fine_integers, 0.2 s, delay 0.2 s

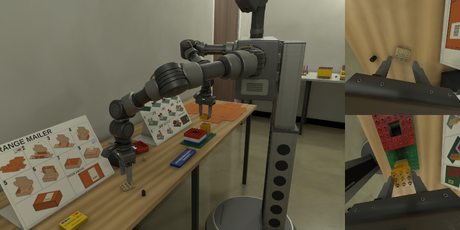R 309 -71 131, 0 -1 -100, 96 -28 0, 46. L 534 545 57, 0 0 -100, 77 -64 0, 55. Base. Camera 70 1379 633, 28 -91 -32, -96 -28 -3
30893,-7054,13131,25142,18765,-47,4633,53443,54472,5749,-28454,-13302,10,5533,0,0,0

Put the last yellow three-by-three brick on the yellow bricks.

30893,-6805,12761,25172,18860,-19,3675,53450,54376,5815,-28446,-13298,7,5533,2,0,1
